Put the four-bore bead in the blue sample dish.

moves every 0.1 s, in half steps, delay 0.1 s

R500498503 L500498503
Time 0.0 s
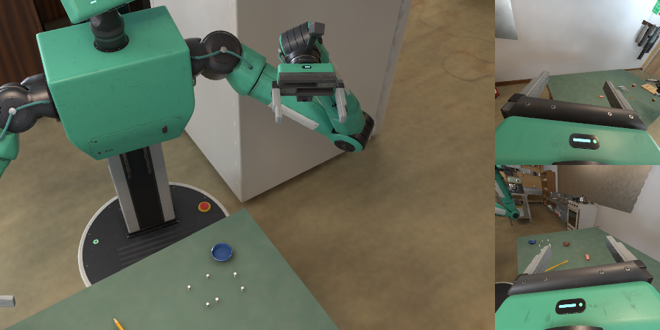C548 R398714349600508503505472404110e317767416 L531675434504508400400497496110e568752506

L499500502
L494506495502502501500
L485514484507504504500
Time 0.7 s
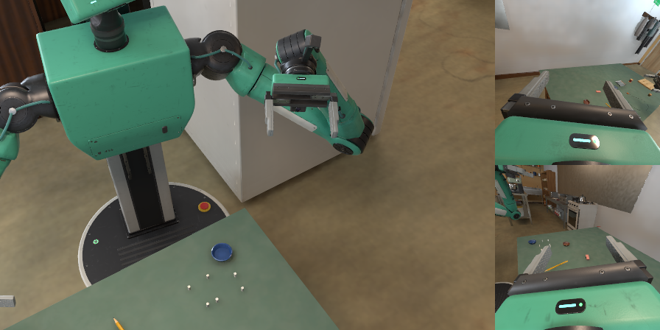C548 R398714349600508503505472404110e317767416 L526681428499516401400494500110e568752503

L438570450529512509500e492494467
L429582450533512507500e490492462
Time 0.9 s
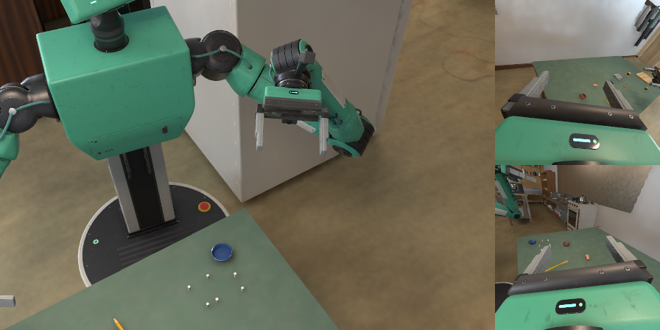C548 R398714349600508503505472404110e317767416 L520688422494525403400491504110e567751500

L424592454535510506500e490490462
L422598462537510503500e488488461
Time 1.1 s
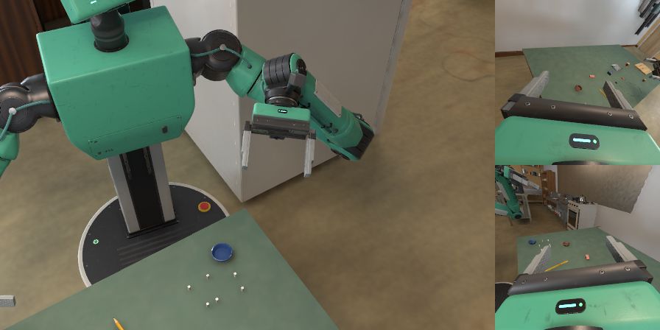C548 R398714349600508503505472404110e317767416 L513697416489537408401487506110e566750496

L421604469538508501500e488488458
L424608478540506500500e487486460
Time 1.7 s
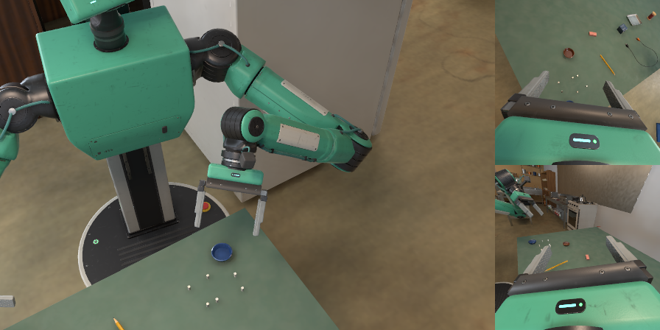C548 R398714349600508503505472404110e317767416 L486735408486574435401487507110e561744482

L466590515529498488500e489486472
L474578518526498488500e490486475
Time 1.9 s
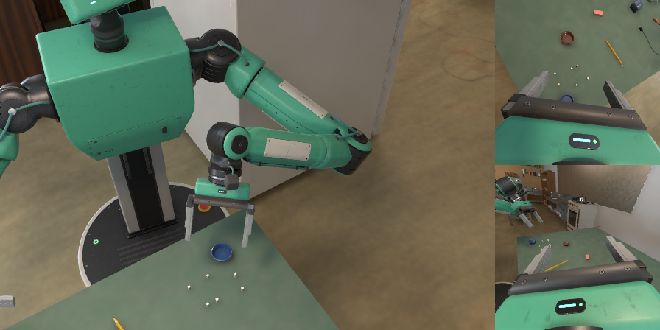C548 R398714349600508503505472404110e317767416 L483743409488580441401490506110e561744480

L482566518520498488500e491488479
L487554518516498490500e493492484
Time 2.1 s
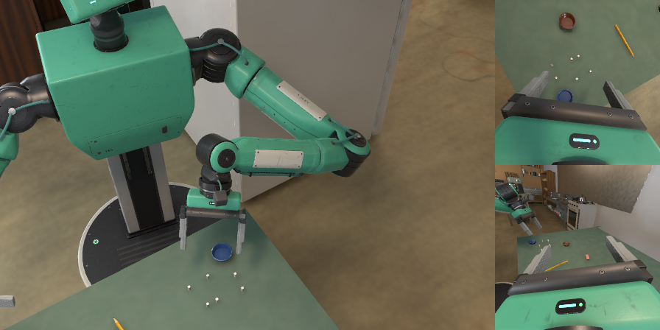C548 R398714349600508503505472404110e317767416 L479754411494587451400495504110e559742476

L494538513511500493500e495494490
L497524510508500497500e498494493
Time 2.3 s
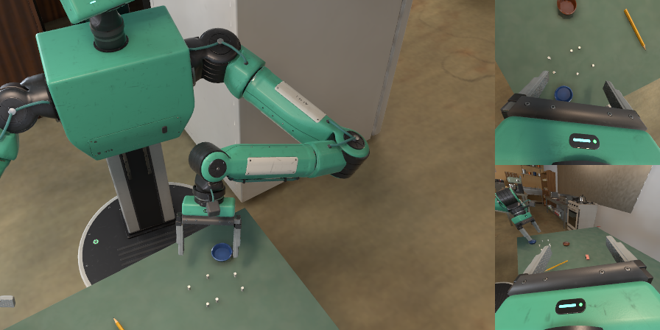C548 R398714349600508503505472404110e317767416 L478759412497589455400498503110e559741475

hold
L500500503
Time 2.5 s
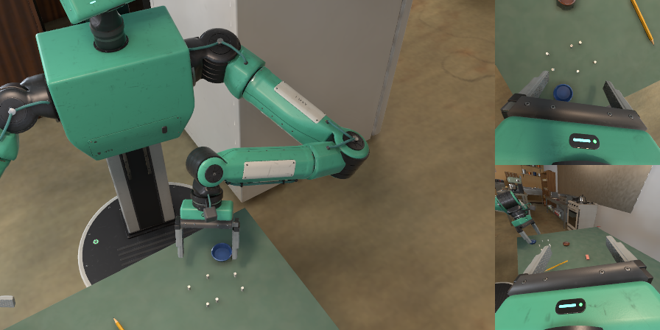C548 R398714349600508503505472404110e317767416 L478762413499591458400500503110e558740474

hold
hold
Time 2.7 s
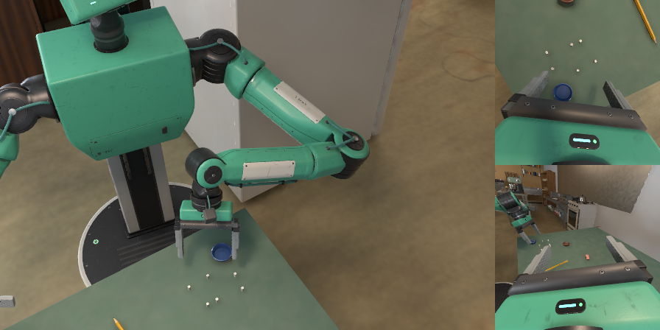C548 R398714349600508503505472404110e317767416 L478762413498591458400500503110e558740474

hold
hold
L502496504
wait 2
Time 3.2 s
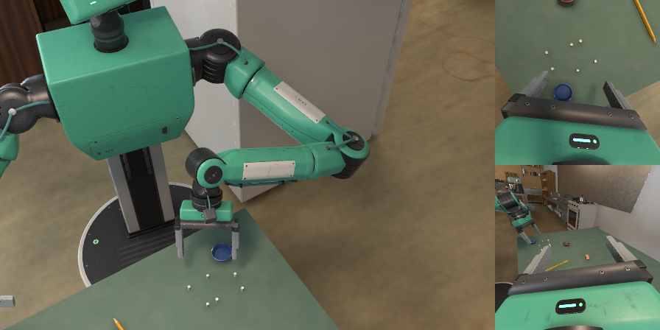C548 R398714349600508503505472404110e317767416 L478762414498591458400500503110e559740474

hold
L500504500500500500460
L500508494500500500460
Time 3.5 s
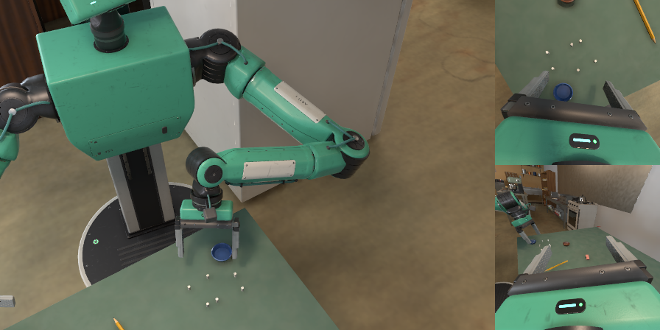C548 R398714349600508503505472404110e317767416 L478762414498591458400500503110e559740474

L499510492498500499460
L501514490498500499460
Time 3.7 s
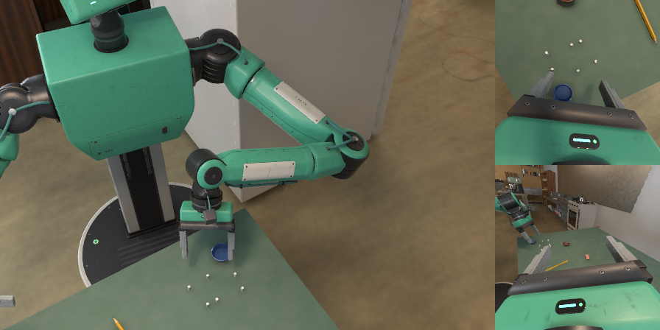C548 R398714349600508503505472404110e317767416 L478763413499591458400500503081e558741474

L499516489500500500460
L498516490500500500479
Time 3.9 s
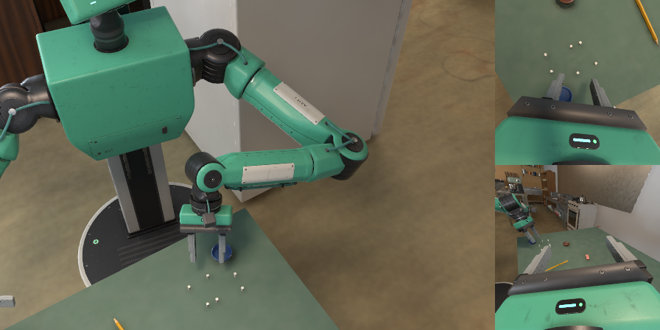C548 R398714349600508503505472404110e317767416 L478764411499591458400500503042e558741474

L499516492
L501516493
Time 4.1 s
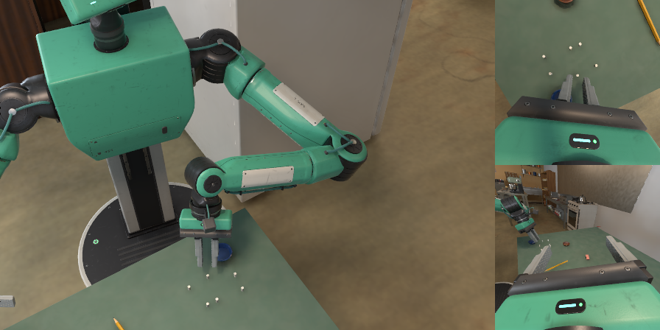C548 R398714349600508503505472404110e317767416 L477767410499591458400500503021e557743474

L501516493
L500518494
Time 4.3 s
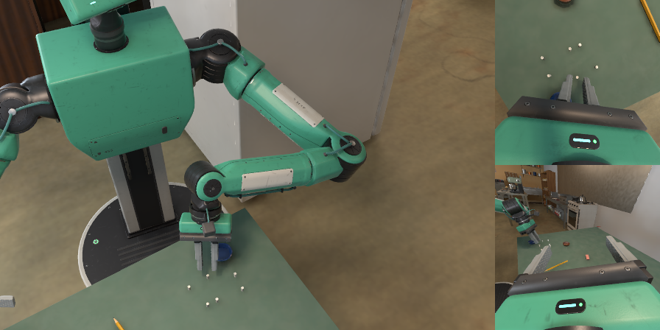C548 R398714349600508503505472404110e317767416 L477768409499591458400500503021e557743474

L501518496
L501516498
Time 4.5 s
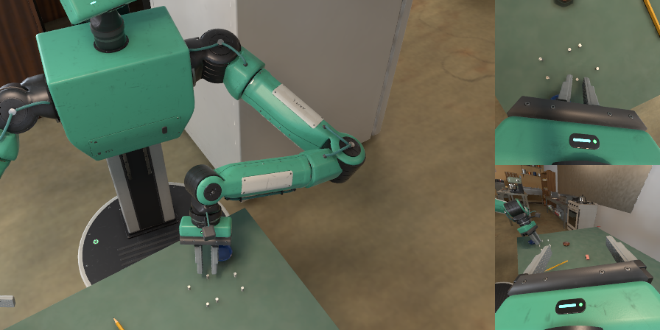C548 R398714349600508503505472404110e317767416 L477771408499591458400500503021e557745474

L501514498
L501510498
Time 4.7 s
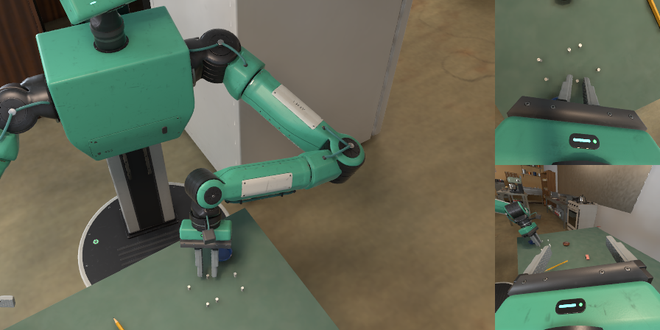C548 R398714349600508503505472404110e317767416 L477773408499591458400500503021e556746475

L500504500
hold
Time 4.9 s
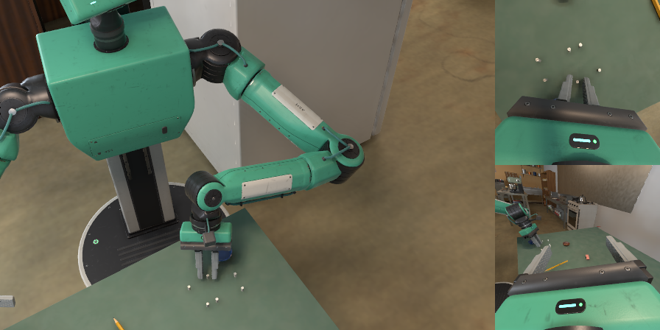C548 R398714349600508503505472404110e317767416 L477774407499591458400500503021e556746475

hold
hold
L502498501500500500496
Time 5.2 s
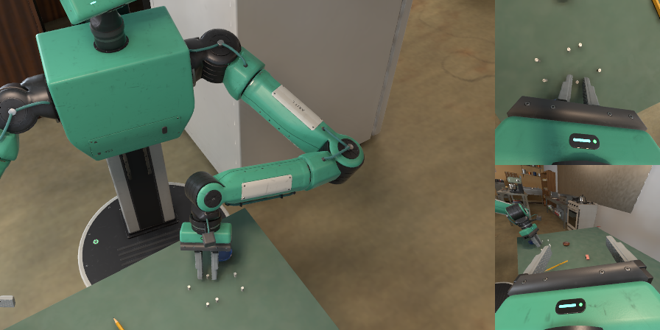C548 R398714349600508503505472404110e317767416 L477774407499591458400500503021e556746475

hold
L500498503500500500496
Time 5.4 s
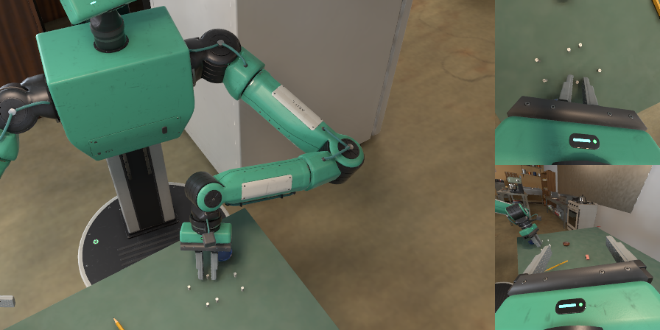C548 R398714349600508503505472404110e317767416 L477774407499591458400500503017e556746475

hold
L500500503500500500496
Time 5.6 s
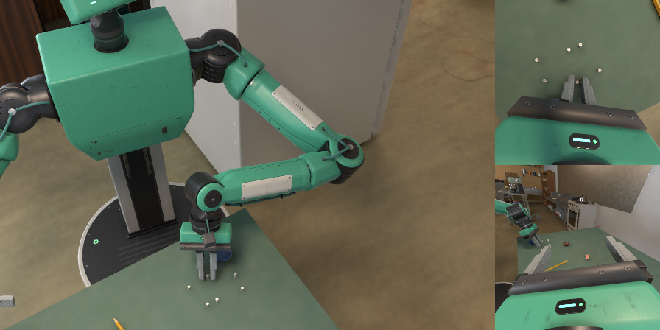C548 R398714349600508503505472404110e317767416 L477774407499591458400501503014e556746475

hold
L502498501499500502497
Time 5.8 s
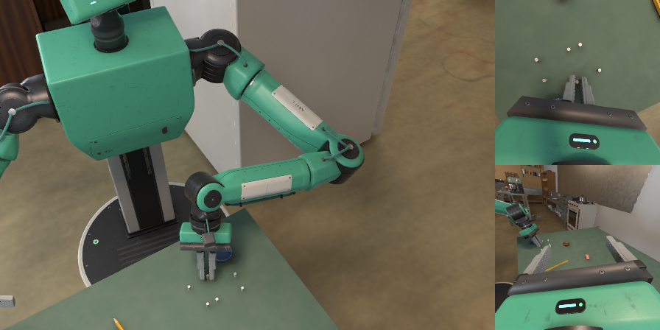C548 R398714349600508503505472404110e317767416 L477774407499591458400501503010e556746475

hold
L502498504500500500497
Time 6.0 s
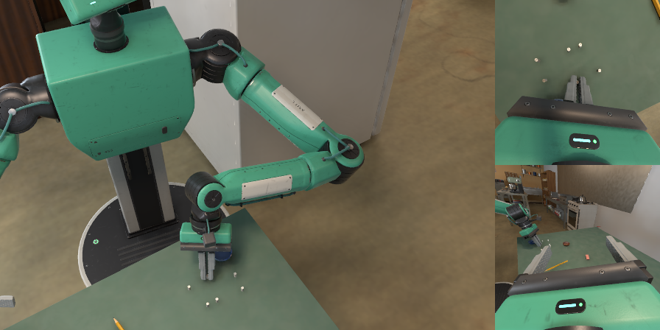C548 R398714349600508503505472404110e317767416 L477774407499591458400500503006e556746475

hold
L500494503
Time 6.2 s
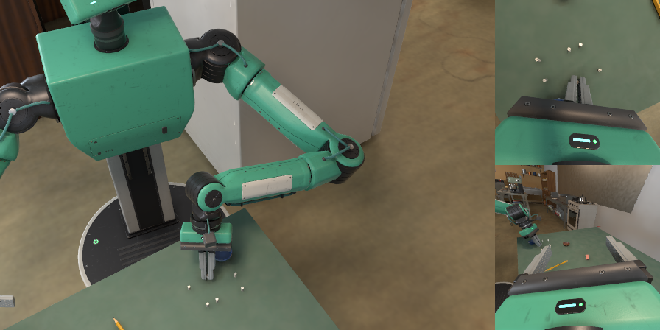C548 R398714349600508503505472404110e317767416 L477774407499591458400500503005e556746475

L502486501500500500506
L502474504500498500500
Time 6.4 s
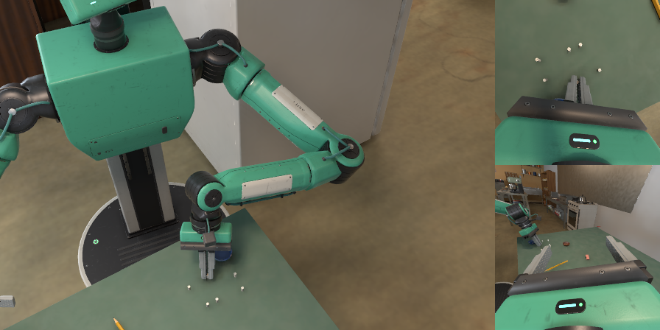C548 R398714349600508503505472404110e317767416 L477773407499591458400500503005e556745475

L503458508500496500500
L512456526500496500500
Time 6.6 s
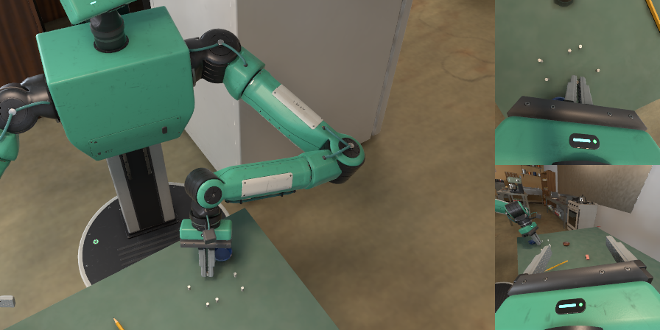C548 R398714349600508503505472404110e317767416 L478769408500591458400500501005e557744474

L524468552500494500500
L532484564502494501500
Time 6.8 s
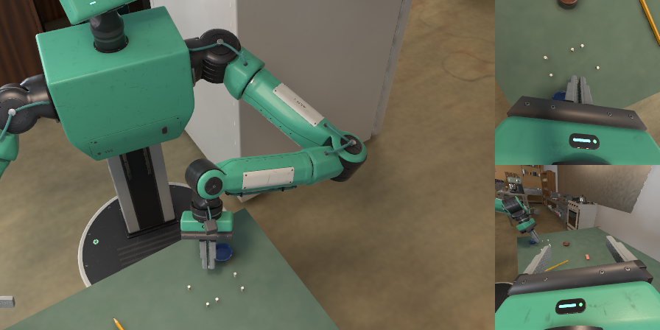C548 R398714349600507503505472404110e317767416 L479765411500591458400500500005e557743474

L530500560503494500500
L520508544
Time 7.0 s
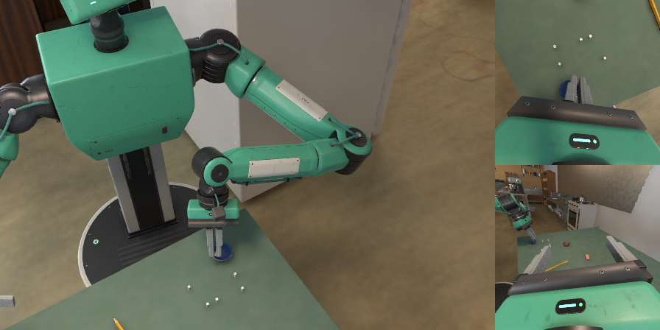C548 R398714349600508503505472404110e317767416 L483765419501591459400500497005e562742481

L511510528500498500500
L505508515
